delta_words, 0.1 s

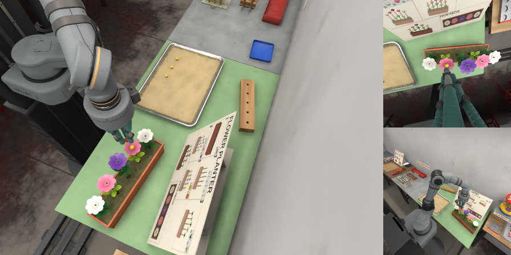R -173 627 305, 0 100 0, 16 0 -99, 13. Base. Camera 871, 3 88 48, 100 -3 0

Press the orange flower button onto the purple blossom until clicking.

R left 7 up 8 near 45 tipaway 0 close 9 B500500500
